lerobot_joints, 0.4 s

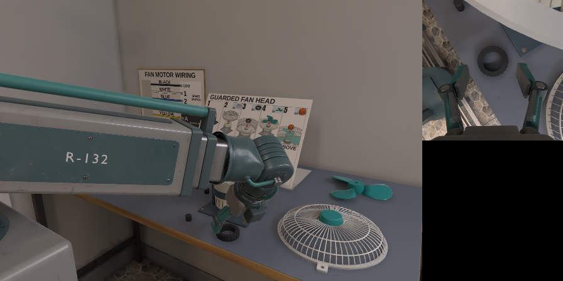R joints 29 76 8 8 36 -78 -97, 520 -112 46, 29 49 -82, 87 -50 0, 70. Torso joints 678. Base. Camera 0 -428 412, 79 56 -27, 57 -82 -2
{"j1.pos": 29.0, "j2.pos": 76.1, "j3.pos": 8.4, "j4.pos": 8.4, "j5.pos": 35.7, "j6.pos": -78.0, "j7.pos": -97.2, "grip.pos": 73, "t1.pos": 677.7, "forward.pos": 0.0, "left.pos": 0.0, "turn_left.pos": 0.0}

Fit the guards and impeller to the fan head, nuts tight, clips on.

{"j1.pos": 27.9, "j2.pos": 74.7, "j3.pos": 10.1, "j4.pos": 10.1, "j5.pos": 36.0, "j6.pos": -76.2, "j7.pos": -97.1, "grip.pos": 73, "t1.pos": 677.6, "forward.pos": 0.0, "left.pos": 0.0, "turn_left.pos": 0.0}
